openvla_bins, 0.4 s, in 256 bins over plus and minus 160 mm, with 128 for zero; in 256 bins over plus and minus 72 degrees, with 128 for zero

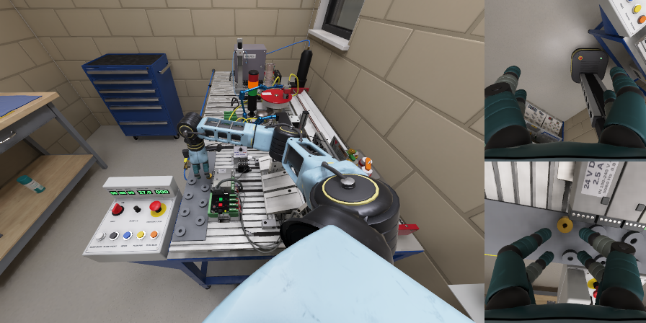R -163 39 674, 0 70 72, 21 70 -68, 35, tips 18 -25 131, 19 26 131, -19 25 131, -19 -25 131. L -443 234 143, 0 70 72, 70 -51 50, 112, tips 19 66 131, 19 -66 131, -19 -66 131, -19 66 131. Base. Head -46 46. Camera 571, 0 -70 -72

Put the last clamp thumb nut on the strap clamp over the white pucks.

128 140 141 128 128 128 79 128 128 128 128 128 128 128 128 128 128 128 128 128 128 128 128 128 128 255 128 128 128 128 128 128 128 128 128 128 128 128 128 128 128 128 128
